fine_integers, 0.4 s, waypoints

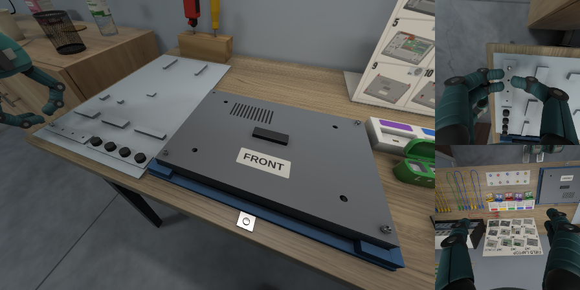R 398 -388 484, 0 0 -100, 0 100 0, 126, tips 0 -75 146, 12 74 147, -12 74 147. L 286 448 28, -5 0 -100, 100 0 -5, 9, tips 0 14 129, 12 -13 131, -12 -12 131. Base. Head 22 49. Camera 179 29 236, 61 24 -75, 37 -93 0
39802,-38783,48420,16,31393,12,12610,0,-7489,14559,1152,7364,14674,-1152,7364,14674,28599,44806,2838,-22021,-21935,494,874,0,1351,12941,1152,-1261,13060,-1151,-1205,13059,0,0,0,3790,8511

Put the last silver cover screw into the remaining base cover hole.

39761,-38804,48454,17,31374,41,12610,0,-7487,14559,1152,7360,14675,-1152,7360,14675,28921,45015,576,-22029,-21961,315,863,0,1292,12956,1152,-1235,13045,-1151,-1231,13074,-5,-2,0,3789,8508
